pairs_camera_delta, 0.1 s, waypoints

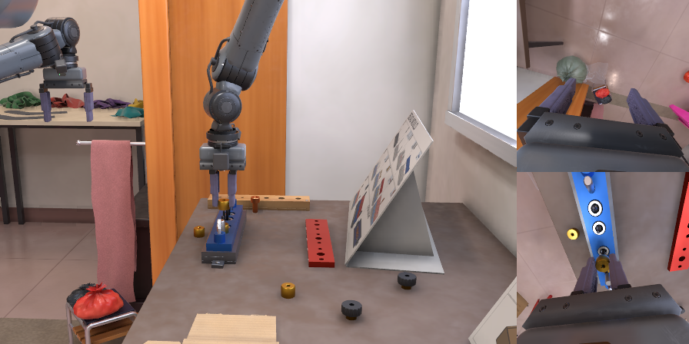R -76 61 1218, 0 97 25, 100 1 -5, 25. L -482 -141 1415, 0 97 25, -100 1 -5, 94. Base. Camera 466, 0 -97 -25

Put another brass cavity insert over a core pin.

R: position x=+1 y=+2 z=+1 rotation rx=+0.2 ry=+0.4 rz=+0.0 grip=-25 | L: position x=+0 y=+0 z=+0 | base forward=+0 left=+0 turn_left=+0.0
